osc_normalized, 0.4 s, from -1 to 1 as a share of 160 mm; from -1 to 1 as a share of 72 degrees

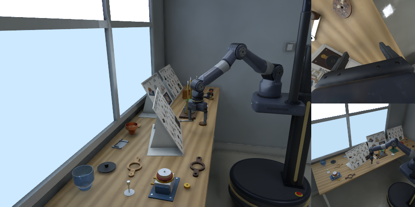R 501 423 860, 0 -1 -100, -94 34 0, 96. Base. Camera 274 1769 1420, 33 -89 -31, -94 -34 -4

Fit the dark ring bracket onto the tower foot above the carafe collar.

[-0.001, -0.001, 0.001, 0.000, 0.000, 0.000, -0.74, -0.031, 0.305, 0.005]
